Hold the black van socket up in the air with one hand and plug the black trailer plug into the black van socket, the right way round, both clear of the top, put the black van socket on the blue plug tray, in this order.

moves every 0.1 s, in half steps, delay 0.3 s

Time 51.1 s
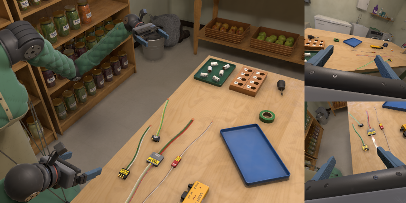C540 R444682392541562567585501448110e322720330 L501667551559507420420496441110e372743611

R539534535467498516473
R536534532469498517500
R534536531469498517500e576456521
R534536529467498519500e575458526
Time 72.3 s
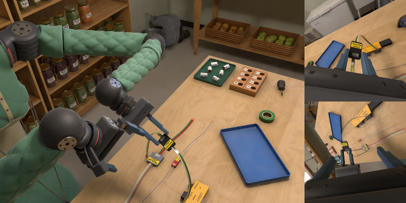C540 R479648372552577537436564457110e348673321 L508669401572551453430551450032e491665550

L599500530490502510500
L600500531490500510500
R496496499 L599502530489500512500e495496518
L600502528489500512500
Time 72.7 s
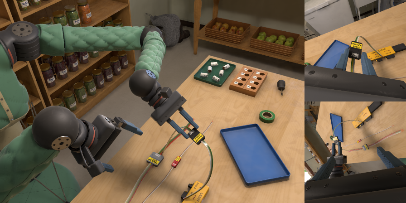C540 R478646370552577537436564457110e348672321 L531670407566554449426541447032e488664560

L601504530489500512500
L598514527491502513500
L597526529490502515500
L589538526488500514500
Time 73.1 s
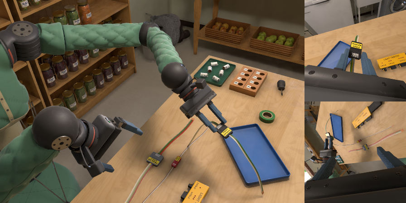C540 R478646370552577537436564457110e348672321 L553671414561556445422530445032e487662565

L580558525488500514500
L565574519489500512500e503526478
L545586512490500510500e502532477
L529592508492500511500e499534480
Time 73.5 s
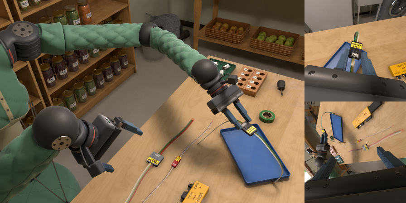C540 R478646370552577537436564457110e348672320 L574679419554558439419517443032e487665565

L517588507493500510500
L513576506494500508500
L508568503
L502558501498500503500
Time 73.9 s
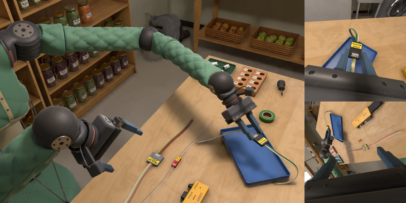C540 R478646370552577537436564457110e348672320 L584698422549559435418505443032e486670563

L500548500
L499536502
L497522500
L497514500
